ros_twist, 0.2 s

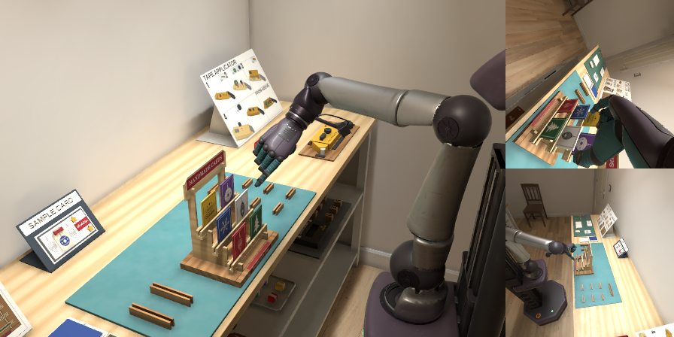R 421 -90 233, 47 -9 -88, 18 98 0, 52, tips 15 1 124, 15 93 125, 6 43 74, -10 41 66, -21 39 60. Base. Camera 160 902 796, 25 -84 -47, -96 -27 -2

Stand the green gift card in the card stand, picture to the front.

twist: {linear: {x: 0.001, y: 0.001, z: 0.009}, angular: {x: 0.01, y: 0.02, z: 0.00}}
gripper: {position: 0.053}
thumb: {thumb_x: 0.000, thumb_y: 0.000, thumb_z: 0.000}
index: {index_x: 0.000, index_y: 0.000, index_z: 0.000}
middle: {middle_x: 0.000, middle_y: 0.000, middle_z: 0.000}
ring: {ring_x: 0.000, ring_y: 0.000, ring_z: 0.000}
little: {little_x: 0.000, little_y: 0.000, little_z: 0.000}
cmd_vel: {linear: {x: 0.000, y: 0.000}, angular: {z: 0.00}}
